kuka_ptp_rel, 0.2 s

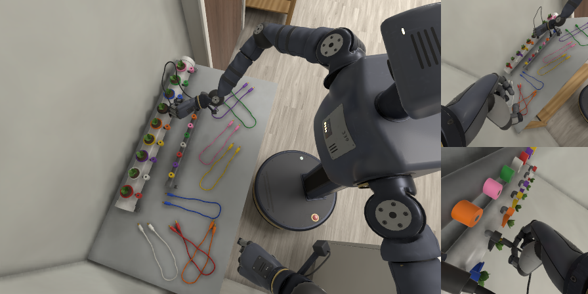R joints 43 51 -82 82 -58 -39 48, 655 -344 141, 82 -55 -17, 56 83 0, 0, tips 17 37 106, 19 52 107, 6 43 69, -10 40 61, -21 40 55. L joints 55 93 -40 134 100 -63 4, 380 282 402, 0 0 -100, -77 64 0, 11, tips 17 -29 106, 17 -66 108, 6 -43 74, -10 -40 66, -22 -39 60. Torso joints 783. Base. Camera 429 223 1106, 2 -33 -94, -99 11 -5

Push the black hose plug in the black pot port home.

R: PTP_REL {A1 -0.39, A2 -0.46, A3 0.03, A4 -1.21, A5 -1.22, A6 0.20, A7 1.31}
R: GRIP(0.6)
R: SET_middle({middle_x 0.1, middle_y 0.1, middle_z -2.6})
R: SET_ring({ring_x 0.1, ring_y -0.2, ring_z -2.7})
R: SET_little({little_x -0.4, little_y -0.1, little_z -1.6})
L: PTP_REL {A1 0.02, A2 -0.58, A3 0.12, A4 -0.15, A5 -0.35, A6 -0.45, A7 0.32}
